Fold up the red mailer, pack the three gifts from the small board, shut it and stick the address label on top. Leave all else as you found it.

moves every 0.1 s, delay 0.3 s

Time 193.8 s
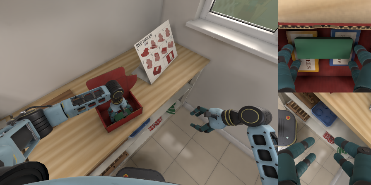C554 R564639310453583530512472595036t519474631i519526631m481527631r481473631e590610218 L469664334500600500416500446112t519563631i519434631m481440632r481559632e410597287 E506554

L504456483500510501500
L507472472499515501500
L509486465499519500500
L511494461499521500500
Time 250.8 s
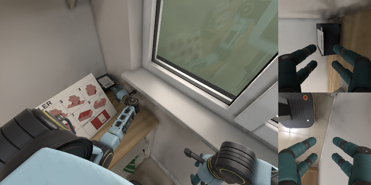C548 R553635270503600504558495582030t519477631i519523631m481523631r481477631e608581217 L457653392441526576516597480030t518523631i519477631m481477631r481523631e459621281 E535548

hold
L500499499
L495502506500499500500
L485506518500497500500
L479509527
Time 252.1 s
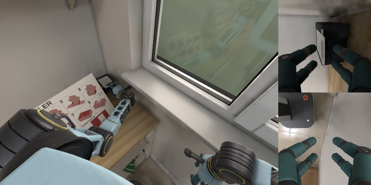C548 R553635270503600504558495582030t519477631i519523631m481523631r481477631e608581217 L448656404438525574517597481030t518523631i519477631m481477631r481523631e458618294 E535548

hold
hold
hold
hold
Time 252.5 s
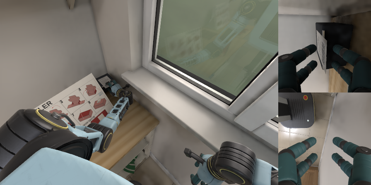C548 R553635270503600504558495582030t519477631i519523631m481523631r481477631e608581217 L446656406438526574517597480030t518523631i519477631m481477631r481523631e457616297 E535548

Lt500494500i500505500m500506500r500495500
hold
Lt500494500i500505500m500506500r500495500
Lt500494500i500505500m500506500r500495500
Lt500494500i500505500m500506500r500495500
Lt500494500i500505500m500506500r500495500
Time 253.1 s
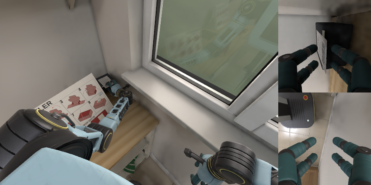C548 R553635270503600504558495582030t519477631i519523631m481523631r481477631e608581217 L445656407438526574517597480022t518519632i519480631m481481631r481520631e457616297 E535548

Lt500494500i500505500m500506500r500495500
Lt500494500i500505500m500506500r500495500
Lt500494500i500505500m500506500r500495500
Li500505500m500505500r500495500
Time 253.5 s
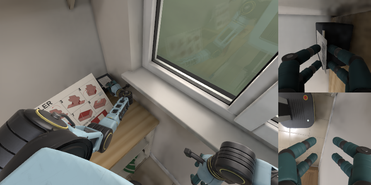C548 R553635270503600504558495582030t519477631i519523631m481523631r481477631e608581217 L445656407438526574517597480010t518512632i519486631m481488631r481514631e457616297 E535548

Li500503500m500501499r500495500
Lt500496498i500503498m500505498r500498499
Lt500492496i500509496m500511495r500493496
Lt500489494i500515492m500518491r500487493
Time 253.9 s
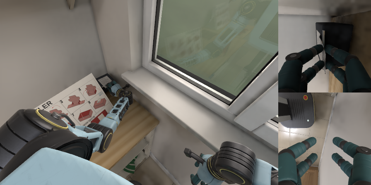C548 R553635270503600504558495582030t519477631i519523631m481523631r481477631e608581217 L445656407438526574517597480000t518506632i519490631m481493632r481508631e457616297 E535548

Lt500488494i500516492m500519491r500486493
hold
Lm500517491
hold
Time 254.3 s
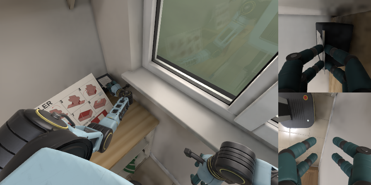C548 R553635270503600504558495582030t519477631i519523631m481523631r481477631e608581217 L445656407438526574517597480000t518505631i519492631m481493632r481507630e457616297 E535548

hold
L501495497501501501500
L502490496502501501500
L503486495503501502500
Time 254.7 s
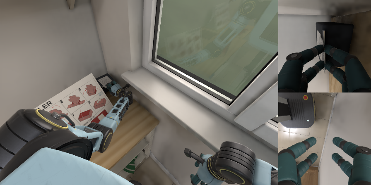C548 R553635270503600504558495582030t519477631i519523631m481523631r481477631e608581217 L445656407438526574516597480000t518504631i519492630m481494631r481506630e457616297 E535548

L504483493504501502500
L504480493504502503500
L503480493505502504500
L503480493505503504500
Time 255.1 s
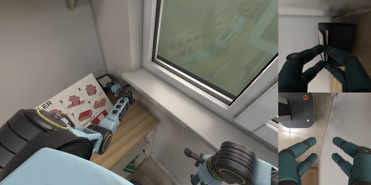C548 R553635270503600504558495582030t519477631i519523631m481523631r481477631e608581217 L446653406438524575515597482000t518503631i519492631m481494631r481506630e457617295 E535548

L503480491505503504500
L506482484504504503500
L511484477503505502500
L515488469502505501500
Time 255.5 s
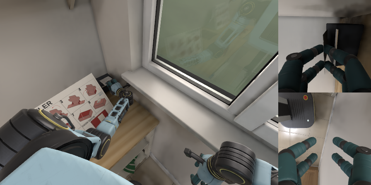C548 R553635270503600504558495582030t519477631i519523631m481523631r481477631e608581217 L447647404439518577511598486000t518503631i519492631m481494631r481506630e455618292 E535548

L518492464501506501500
L519494462501506501500
L520495460500506501500
L522495457500507500500
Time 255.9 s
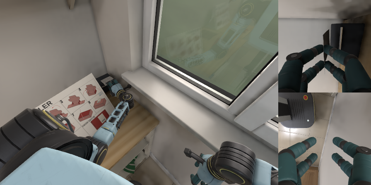C548 R553635270503600504558495582030t519477631i519523631m481523631r481477631e608581217 L451643398443515581509599488000t518503631i519492631m481494631r481506630e453621285 E535548

L525494453499508500500
L528493450499510499500
L529493447499511499500
L530493446498512499500
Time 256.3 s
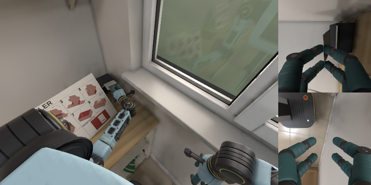C548 R553635270503600504558495582030t519477631i519523631m481523631r481477631e608581217 L457641385449515585507599487000t518503631i519492631m481494631r481506630e451623273 E535548

L531493445498512499500
L531491443497514499500
L531490441497516499500
L531487439496520499500
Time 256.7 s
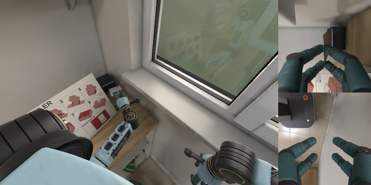C548 R553635270503600504558495582030t519477631i519523631m481523631r481477631e608581217 L466639370460517590507599484000t518503631i519492631m481494631r481506630e448622258 E535548

L531486437496523499500
L530484436496525499500
L528484439496524499500
L520488455497518499500
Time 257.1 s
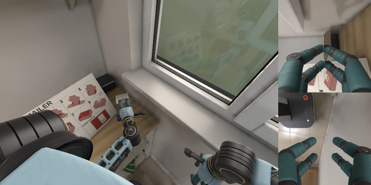C548 R553635270503600504558495582030t519477631i519523631m481523631r481477631e608581217 L476636352476521595505598479000t518503631i519492630m481495631r481506630e441617244 E535548

L512493474t500491495m500517491
hold
L502500497500502500500
hold
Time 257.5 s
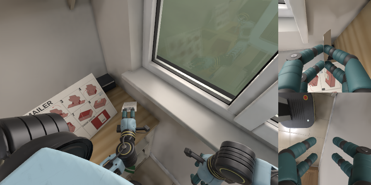C548 R553635271503600504558495582030t519477631i519523631m481523631r481477631e608581218 L485632335499526597500597474000t518503631i519492630m481495631r481506630e430608233 E535548

hold
B499500501
B493500507
B482501520
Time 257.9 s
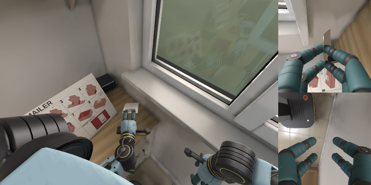C548 R553635271503600504558495582030t519477631i519523631m481523631r481477631e608581217 L486631334501526597500597474000t518504630i519492630m481495631r481506630e427606231 E535548

B469502535
L496498496 B457502548
B446501558
B439501567
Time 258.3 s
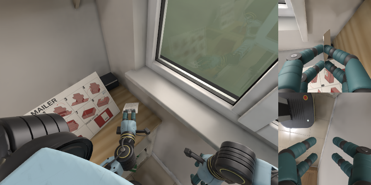C548 R552635270502600504558496582030t519477631i519523631m481523631r481477631e608581216 L485632333501526596499596474000t518504630i519492630m481495631r481506630e427606232 E535548

B434501572
B433500574
B434500572
B439500567
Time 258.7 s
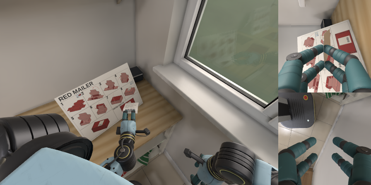C548 R553635270503600504558495582030t519477631i519523631m481523631r481477631e611581216 L486631333502526597500597474000t518504630i519492630m481495631r481506630e430606235 E535548

B446501559
B456501549
B468501536
B481501522
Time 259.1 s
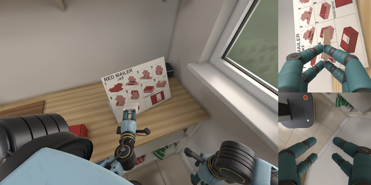C548 R553635271503600504558495581030t519477631i519523631m481523631r481477631e611581218 L486631334502526597500597474000t518504630i519492630m481495631r481506630e430606236 E535548

Lt500491496i500515492r500486492 B492502510
B497505510
B496512520
B492519534
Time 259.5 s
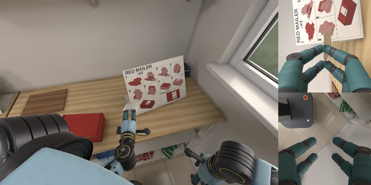C548 R554635271503600504558495582030t519477631i519523631m481523631r481477631e610581219 L487631334502526597500597474000t518504630i519492630m481495631r481506630e429607233 E535548

B487526546
B484532556
B481537565
B479540573
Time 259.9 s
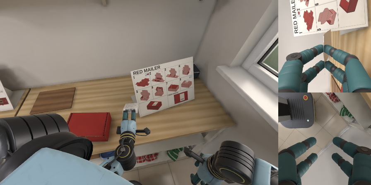C548 R552635271502600504558495582030t519477631i519523631m481523631r481477631e608581215 L485631334501526597499597474000t518504631i519492630m481495631r481506630e427606232 E535548

B477542578
B477543581
B476544581
B477543579
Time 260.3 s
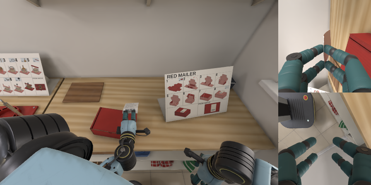C548 R553635270503600504558495582030t519477631i519523631m481523631r481477631e610581213 L486631333501526597500597474000t518504631i519492630m481495631r481506630e430606232 E535548

B478541575
B480538570
B483534562
B486528551
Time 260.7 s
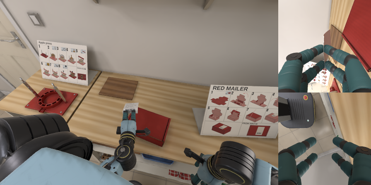C548 R553635270503600504558495582030t519477631i519523631m481523631r481477631e611581213 L486632333502526597500597474000t518504631i519492630m481495631r481506630e430606232 E535548

B489522540
B492516528
B496508515
hold
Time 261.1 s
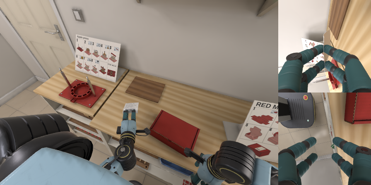C548 R553635270503600504558495582030t519477631i519523631m481523631r481477631e611581215 L486632334502526597500597474000t518504631i519492630m481495631r481506630e430606232 E535548

hold
hold
hold
hold
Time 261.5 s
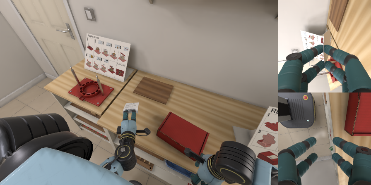C548 R553635270503600504558495582030t519477631i519523631m481523631r481477631e609581217 L486631334502526597500597474000t518504631i519492630m481495631r481506630e428606231 E535548

hold
hold
hold
R511500516502500498500 L519500493500506500500
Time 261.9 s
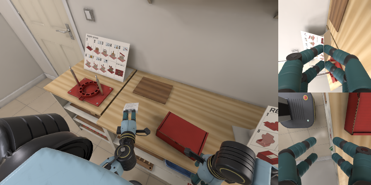C548 R553635271503600504558495582030t519477631i519523631m481523631r481477631e608581218 L486631334501526597500597474000t518504631i519492630m481495631r481506630e428606232 E535548

R521500534505501496500 L538501486500512500500
R530501549507501495500 L554502480500517500500
R534501555508501495500 L561503478500519500500
R536501557508501494500 L563503478500520500500
